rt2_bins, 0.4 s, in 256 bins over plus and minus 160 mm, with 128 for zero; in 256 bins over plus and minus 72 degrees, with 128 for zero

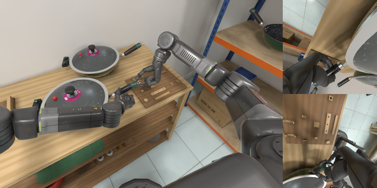R 511 -204 154, 15 88 -45, -44 -35 -83, 14, tips 15 26 124, 15 67 125, 6 44 74, -10 40 64, -21 39 57. L 520 -111 106, 97 -25 -2, 13 44 89, 24, tips 15 -27 124, 24 -66 125, 7 -65 125, -10 -43 55, -22 -42 51. Base. Head -22 50. Camera 65 -31 632, 59 -24 -77, -38 -93 0

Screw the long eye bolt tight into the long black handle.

0 129 128 127 123 104 140 211 128 128 128 128 128 128 128 128 129 128 128 129 128 128 128 128 128 128 128 128 128 231 128 128 128 128 128 128 128 128 128 128 128 128 128 128 128 128 128 128 128 128
